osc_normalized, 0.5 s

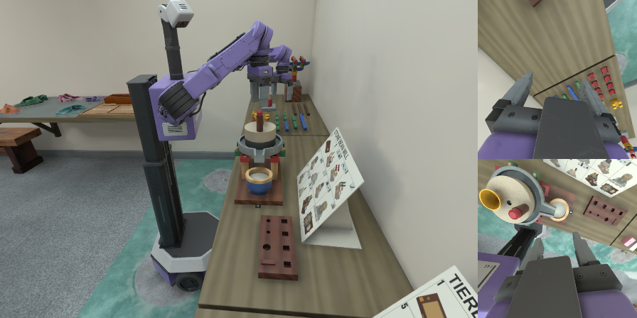R 415 -329 1186, 0 1 -100, 37 -93 0, 60. L 579 117 1083, 0 0 -100, -64 77 0, 94. Base. Camera 325 -1219 1434, 1 88 -47, 100 -3 -4

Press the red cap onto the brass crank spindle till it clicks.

[-0.014, -0.108, -0.059, 0.000, 0.000, 0.000, -0.28, 0.000, 0.000, 0.000, 0.000, 0.000, 0.000, -1.00, 0.000, 0.000, 0.000]
